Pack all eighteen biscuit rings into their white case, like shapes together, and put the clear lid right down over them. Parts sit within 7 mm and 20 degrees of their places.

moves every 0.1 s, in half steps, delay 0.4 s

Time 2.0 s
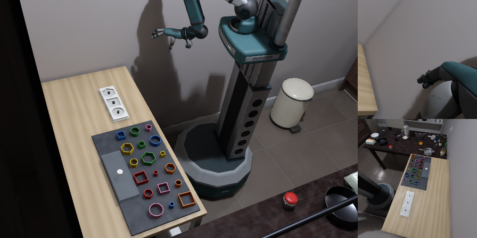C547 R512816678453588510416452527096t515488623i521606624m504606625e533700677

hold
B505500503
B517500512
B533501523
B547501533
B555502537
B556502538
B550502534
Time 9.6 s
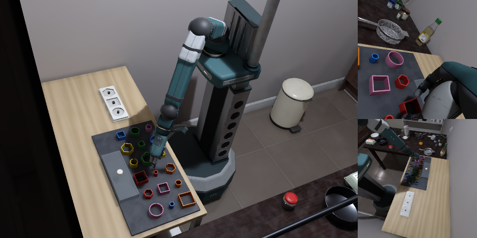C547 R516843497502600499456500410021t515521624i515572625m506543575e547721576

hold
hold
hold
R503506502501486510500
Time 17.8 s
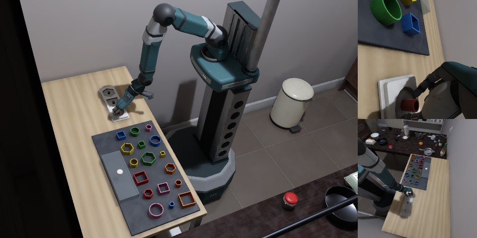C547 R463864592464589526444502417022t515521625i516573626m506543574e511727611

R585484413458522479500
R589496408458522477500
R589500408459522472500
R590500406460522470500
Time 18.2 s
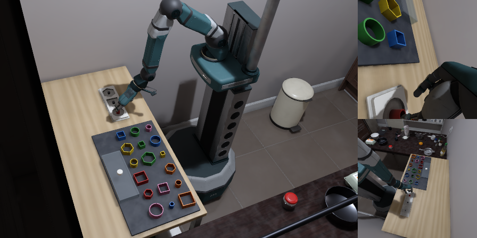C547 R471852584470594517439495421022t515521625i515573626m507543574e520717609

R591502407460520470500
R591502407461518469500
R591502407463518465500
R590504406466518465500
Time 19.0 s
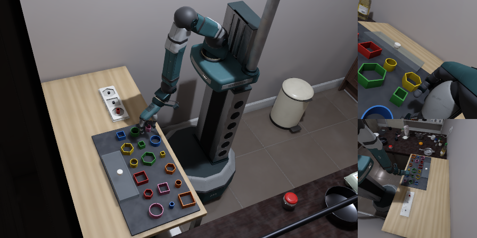C547 R509852543509593465413490452022t515521625i515572626m507543574e535719588

R514520486
hold
hold
hold
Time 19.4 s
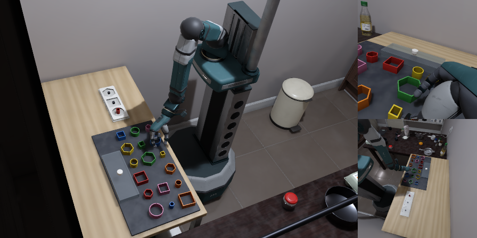C547 R521856532521585451409499459022t515521625i515572626m507543574e540727579

R502512489500498500500t500507500i500493500
R505524482500496500500
R506528484t500507499i500493499
R502524494t500506499i501493499
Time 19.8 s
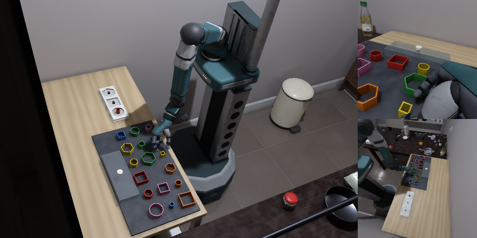C547 R522857531522584450408500460022t515521625i515572626m507543574e540727579

R500514500t500505500i501494500
Ri500496500
Rt499500500i499500500
Rt500502499i500498499m500500499
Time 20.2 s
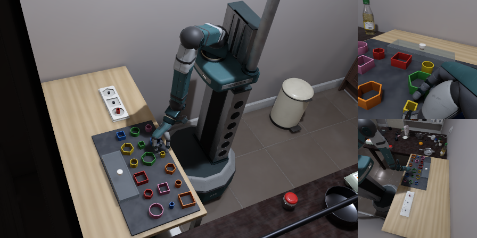C547 R523862528523584451409500458011t515528625i515565625m507543574e540732576

Rm500500497
Rt500506499i501494499
R500500500503498502500i501495499m500500497
R501500498515486510500m500500497
R502500494528472516500
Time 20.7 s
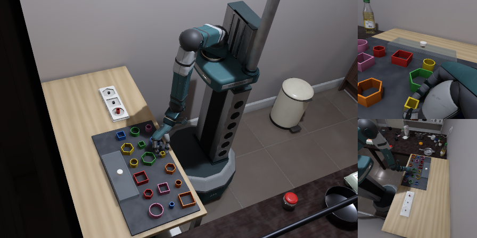C547 R523863528523584451409500458008t515530624i515562625m507544572e540733575

R501500491536460522500
R501498491535452526500
R503498492533448530500
R504498493532444531500
R506500494527442535500
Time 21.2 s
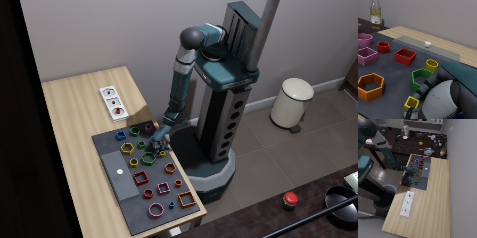C547 R523863528522591465415499447007t516531625i516562625m507544569e541729577

R506500494521440536500
R508500496518440538500
R508502498515440539500
R510502499511444541500
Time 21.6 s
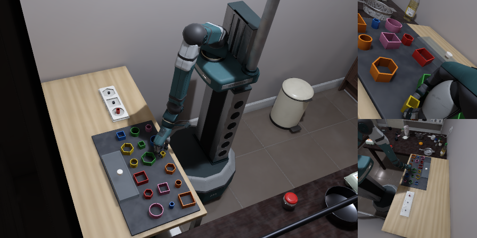C547 R523863527509599494441500419007t515531625i516562625m507544569e544726577

R509504501506446541500
R508504503502452540500
R507500504498462535500
R503478502498490511500
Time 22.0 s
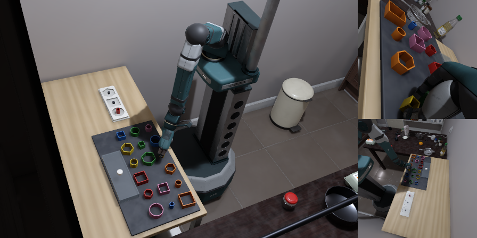C547 R523863527481598504480500402007t515531625i516562625m507544569e546726576

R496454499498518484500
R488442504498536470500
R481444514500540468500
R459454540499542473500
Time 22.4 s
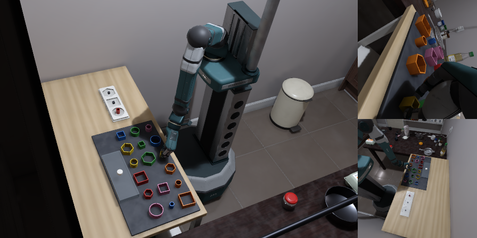C547 R524863527457590495510500401007t515531625i516562625m507544569e547727575

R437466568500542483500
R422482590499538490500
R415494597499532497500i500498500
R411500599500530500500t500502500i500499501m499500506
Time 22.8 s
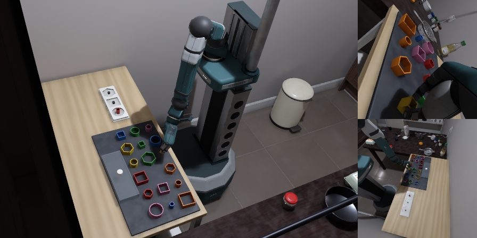C547 R521852529475597502486499401007t515531625i516562625m507544569e547716584

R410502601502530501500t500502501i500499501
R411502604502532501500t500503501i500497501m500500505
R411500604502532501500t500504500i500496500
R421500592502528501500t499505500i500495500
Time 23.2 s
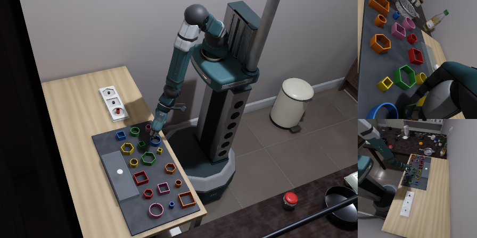C547 R505849549482598507459499409000t515536624i516557625m506543570e539712593

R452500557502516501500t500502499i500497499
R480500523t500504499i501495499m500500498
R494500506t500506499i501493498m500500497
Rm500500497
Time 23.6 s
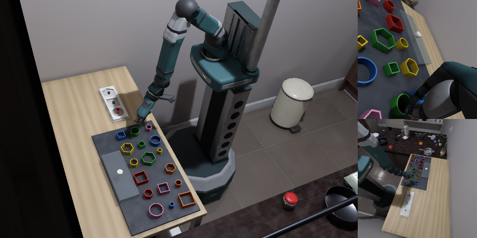C547 R488849569485598511440500420000t515540624i516554626m506543574e529712603

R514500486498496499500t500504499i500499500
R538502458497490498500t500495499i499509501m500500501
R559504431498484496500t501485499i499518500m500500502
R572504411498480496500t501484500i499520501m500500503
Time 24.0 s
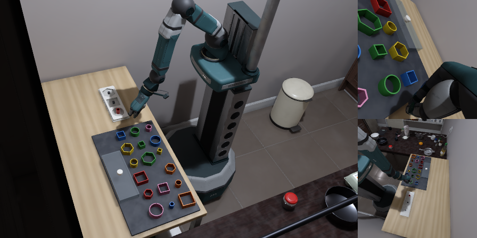C547 R486849571485598512438500421000t515540625i517551625m506543572e528712605

R581504401496476495500t500485500i499518499
R586506397496476495500i499508499
R588506398497478493500
R586506401497480493500
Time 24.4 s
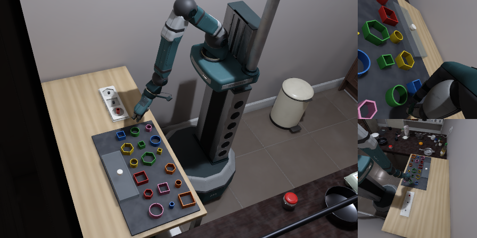C547 R494849562486598510445500417004t515532624i516561627m506543573e533712598

R573516417496484495500
R551536443498488496500
R530538467
R514522486
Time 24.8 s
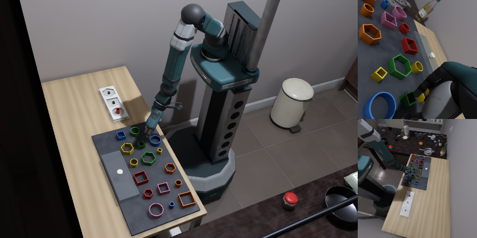C547 R512851539488599506460501408021t515521624i515572626m507543574e542715588

hold
hold
hold
R500514500t500506500i500494500
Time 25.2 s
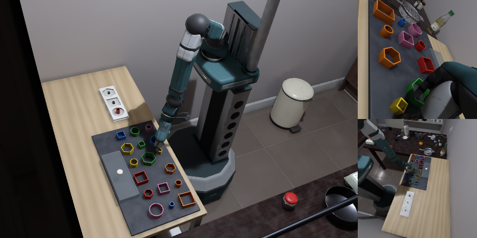C547 R519857531490599504465501406022t515521624i515572626m507543574e544720582

R500526500
R500532500i500493500
R498526499499498502500t500504500i500493500
R500516500t500504500i501493500
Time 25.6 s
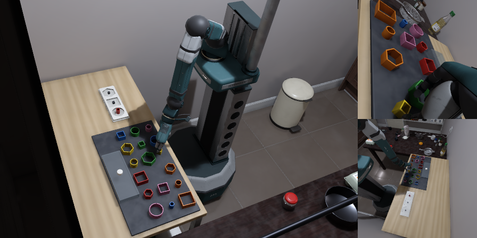C547 R520857531490599504465500406020t515522624i515571626m507543574e544721581

R502506501500500500500t500504500i501493500
Rt500504500i501493500
R499500502t500502499i500496498m500500499
Rt500504499i500495498m500500497
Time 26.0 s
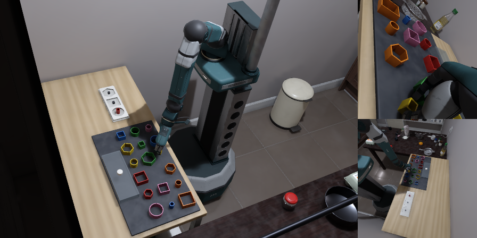C547 R519863531489599504466500406011t515528624i515564626m507543574e543725578

hold
R500500500501498503500i501497499m500500497
R503500499504484512500m500500497
R506502499506468523500
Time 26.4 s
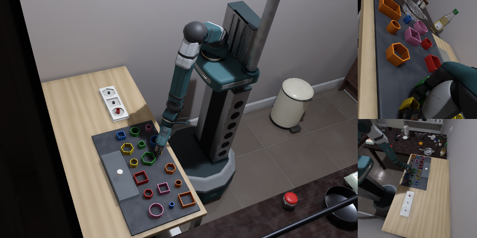C547 R520863531490599504466500406008t515528625i515560626m507543574e543725578

R507504500506460531500
R506498502504464529500
R502472501502490508500
R493442503497518486500
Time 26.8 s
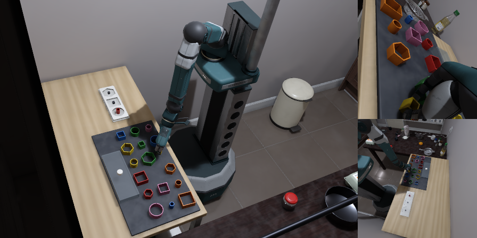C547 R520863531481598504476500403008t515529624i516560626m507544570e543726578

R477432520495536475500
R458438544496542478500
R436462570497540486500
R421482589499536494500
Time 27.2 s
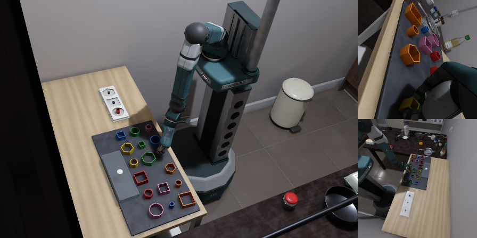C547 R520860531472596503488500401008t515529624i516560626m507544569e545721580

R414496599499532497500
R412500602500532500500
R411502604502532501500t502504499i500496499m500500499
R409500603502532501500
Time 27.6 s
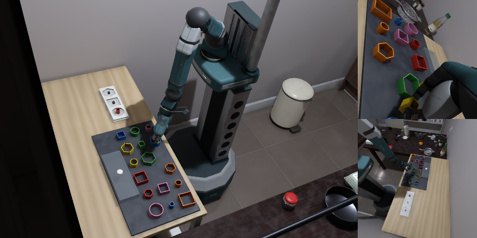C547 R511849541486599506461500408008t515529624i516560626m507544569e541713591

R409500603502532501500
R410500606502532501500
R410502606502532501500
R410500606502532501500
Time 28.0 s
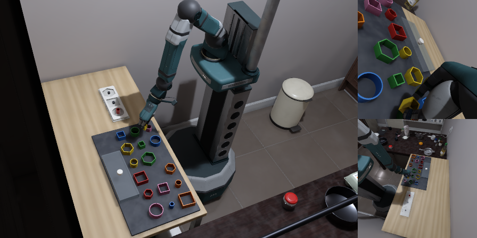C547 R492849564488599509439500421008t516529624i516560626m507544569e531712601

R410502606502530501500
R411504607502530501500
R416516600502528501500
R424528591502524501500t499503499
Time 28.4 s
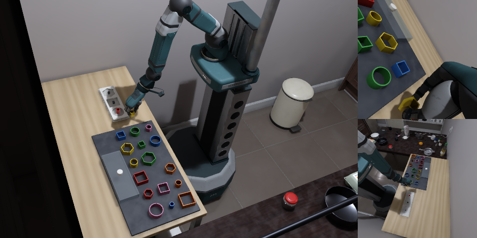C547 R477849581491599511425500434008t516529624i516560626m507544569e523712612

R445546567502516501500
R467552543501510503500
R485536522
R494514508
